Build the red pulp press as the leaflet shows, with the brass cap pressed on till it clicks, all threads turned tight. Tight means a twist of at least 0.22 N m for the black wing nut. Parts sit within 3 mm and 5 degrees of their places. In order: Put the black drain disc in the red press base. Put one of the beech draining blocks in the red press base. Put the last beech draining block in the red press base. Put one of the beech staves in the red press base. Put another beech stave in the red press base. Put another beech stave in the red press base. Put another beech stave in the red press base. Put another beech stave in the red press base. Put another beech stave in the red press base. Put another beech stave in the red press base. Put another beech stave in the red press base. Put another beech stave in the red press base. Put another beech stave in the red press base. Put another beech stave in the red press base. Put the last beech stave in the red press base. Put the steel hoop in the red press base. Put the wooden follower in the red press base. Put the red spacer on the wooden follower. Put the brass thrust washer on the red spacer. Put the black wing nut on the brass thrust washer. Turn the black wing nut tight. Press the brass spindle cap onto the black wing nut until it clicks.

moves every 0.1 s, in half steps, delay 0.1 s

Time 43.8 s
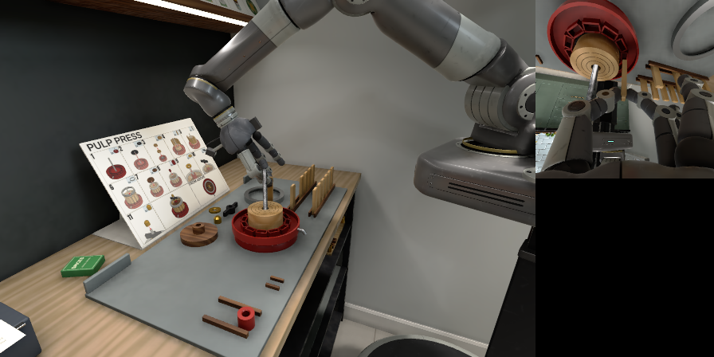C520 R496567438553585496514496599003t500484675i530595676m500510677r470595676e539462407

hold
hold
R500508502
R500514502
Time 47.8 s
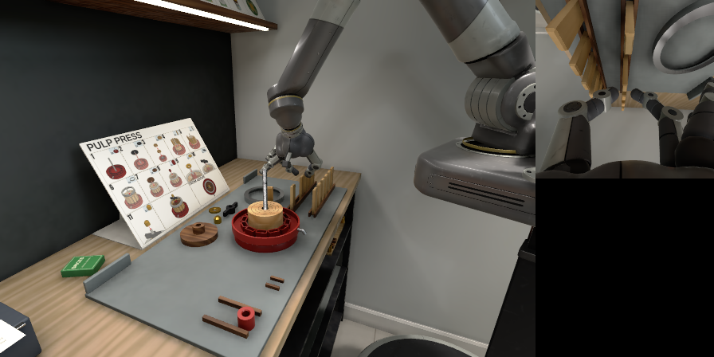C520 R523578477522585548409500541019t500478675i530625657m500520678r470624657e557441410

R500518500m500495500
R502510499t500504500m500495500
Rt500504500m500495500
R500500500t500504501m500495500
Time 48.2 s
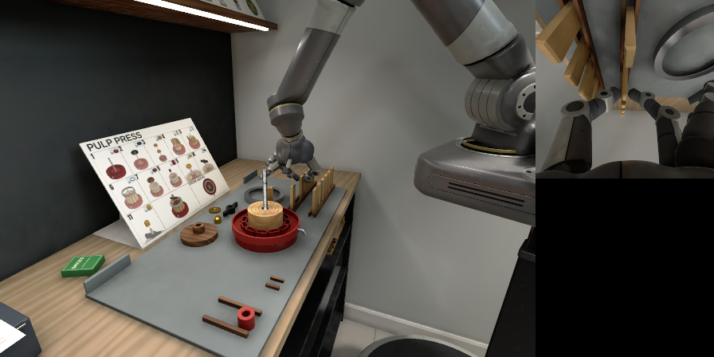C520 R524581477521585549409500540009t500482675i530625657m500515678r470624657e555442409

Rt500504501m500494500
Rt500502499m500495498
Rt500507496i500495504m500487493r500494505
Rt500512493i500493506m500480489r500493506
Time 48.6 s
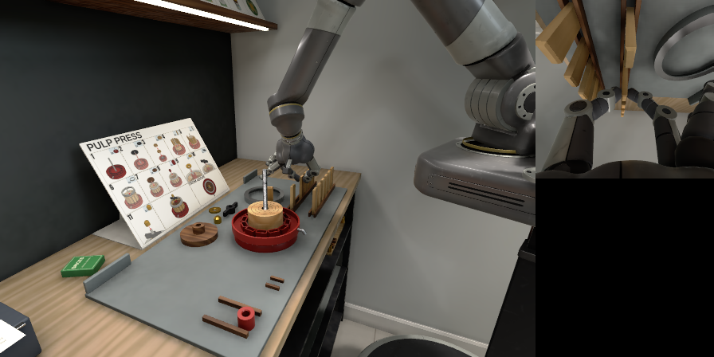C520 R524581477521585549409500540005t500484676i530625657m500512679r470624657e555442409

Rt500513494i500493506m500479490r500492506
R500496500t500513494i500492506r500492506
R500476500i500492506r500492506
R499450496i500492506r500492505
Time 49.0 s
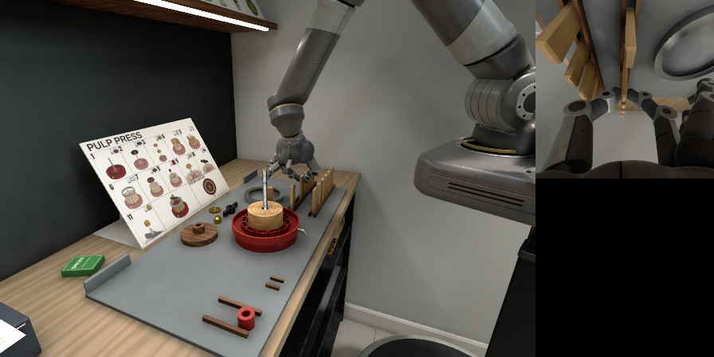C520 R523580477521585549409500540003t500484675i530616664m500511677r470615665e557441409

R490426475i500492505r500492505
R476412453500502500500i500492505r500492505
R458410443500510500500i500492505r500492505
R442420443500520498500i500492505r500492505
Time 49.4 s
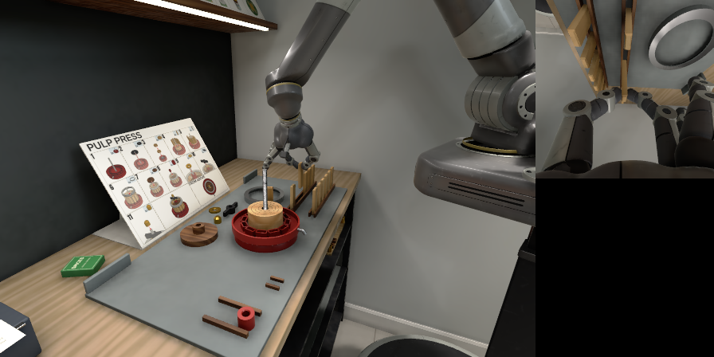C520 R521566472521585548409499541003t500485675i530607670m500511677r470607670e565434407

R420440448500534498500r500491504e464526477
R403460450502546500500
R401472439502554500500
R413478426502560500500
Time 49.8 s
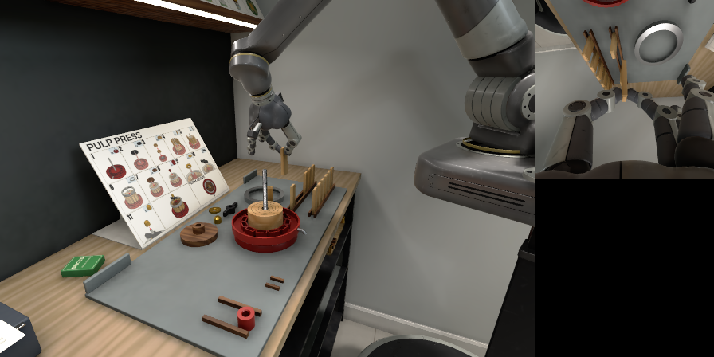C520 R502551458533585541424498565003t500485675i530599675m500511678r470596675e556442402

R435492410501560502500
R455512405501556502500
R474552430502538500500
R488588466500520500500
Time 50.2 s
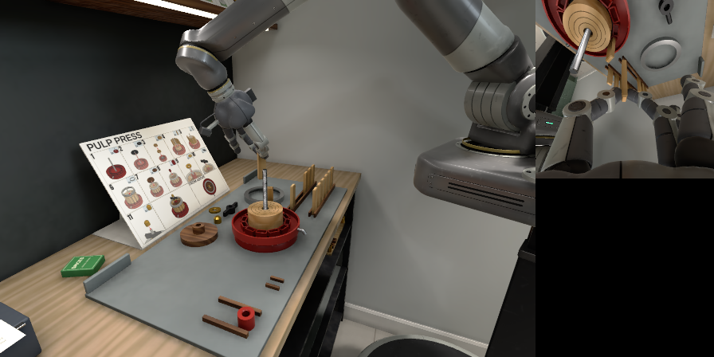C520 R490550441545585527454496589003t500485675i530599675m500511678r470595676e547452399

R495586488500508500500
R499560498
R502530499
R502510500
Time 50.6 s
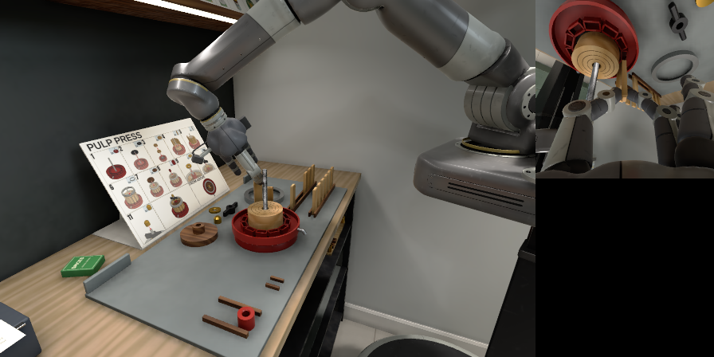C520 R489567436548584523462496593003t500485675i530599675m500511678r470595676e540462399

hold
hold
R500504502
R499508504
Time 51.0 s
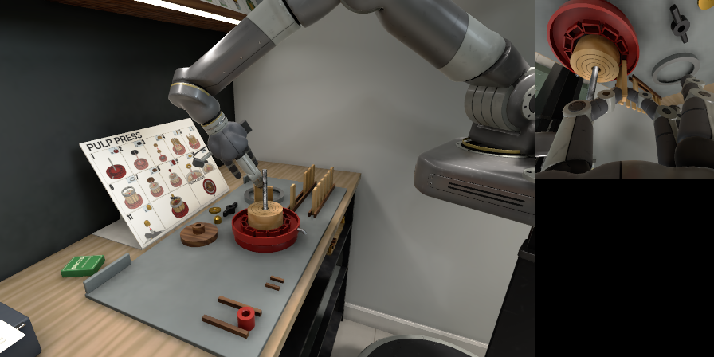C520 R489568436548585523462496593003t500485675i530599675m500511678r470595676e540462399

R500512502
R500514500
R500516500
R500518500
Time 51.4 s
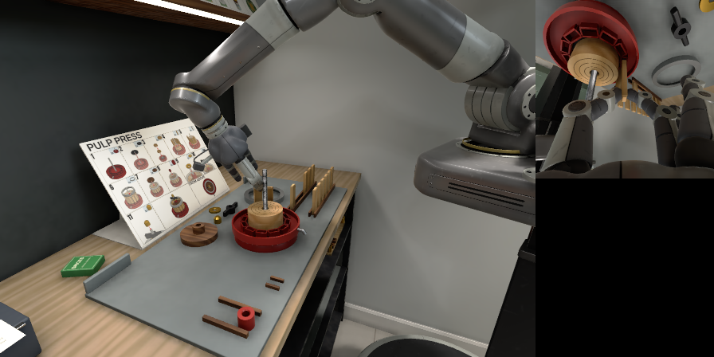C520 R488570437548585523462496593003t500485675i530599675m500511678r470595676e539463399

R500518500
R500516500
hold
R500502500
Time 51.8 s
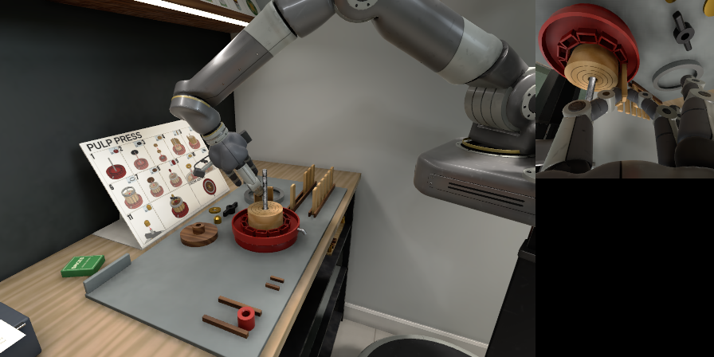C520 R488574437548585523462496593003t500485675i530599675m500511678r470595676e538465399

hold
hold
R502498500t500507498m500490496
R502494500t500499500m500499500
R500494500t500498500m500501500
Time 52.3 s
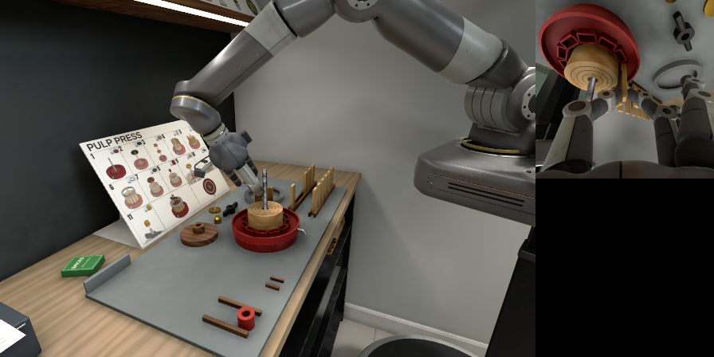C520 R489574437548585523462496593004t500484675i530599675m500512678r470595676e538465399

R500494500t500497500m500502500
R496482499t500497499m500503499
R491462496t500495500i500507496m500507500r500508496
R476438490t500495500i500514491r500516492
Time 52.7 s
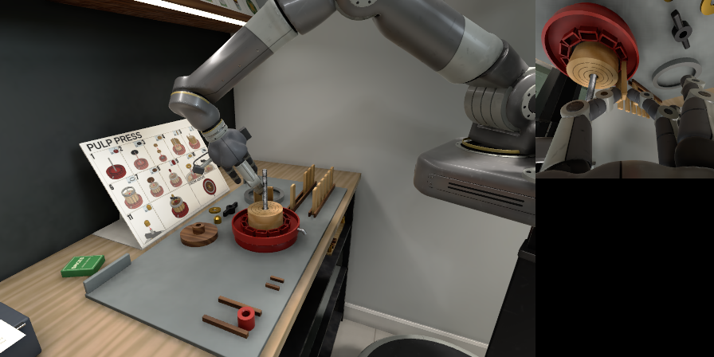C520 R488570436548585523462496593010t500481675i530599675m500514678r470595676e538464399

R469426493500496500500t500497501i500514491r500522487
R500446525498482500500i500514490r500519488
R543476562499470498500i500513490m500501500r500514490
R569498580499468498500i500511491r500508493
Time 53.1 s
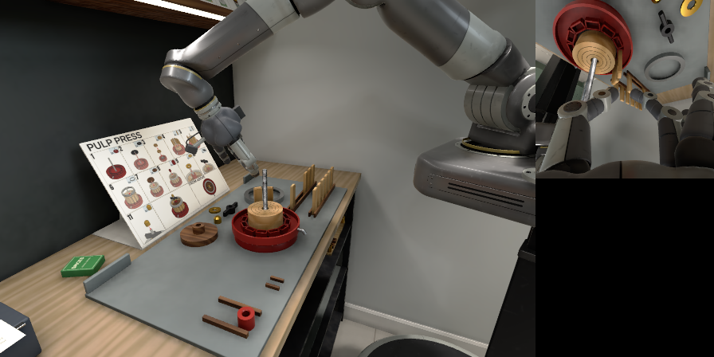C520 R488558442545585528451497587019t500477676i530617663m500520678r470620661e543456400

R573508581498468500500r500504496
R573514581500466500500r500502498
R573512581500466498500r500503497
R573512579500466498500i500501499r500503497
